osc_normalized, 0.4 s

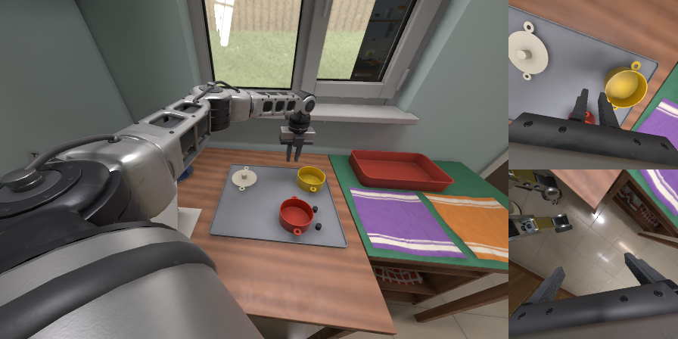R 330 -240 1074, 0 0 -100, 100 0 0, 110. L 574 328 937, -1 0 -100, 70 -71 -1, 20. Base. Head 45 40. Camera 100 60 1321, 54 54 -64, 71 -71 0

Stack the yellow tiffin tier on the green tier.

[0.000, 0.000, 0.000, 0.000, 0.000, 0.000, -1.00, 0.136, -0.138, -0.139, -0.011, 0.004, -0.120, 0.64, 0.000, 0.000, 0.000, 0.000, 0.000]
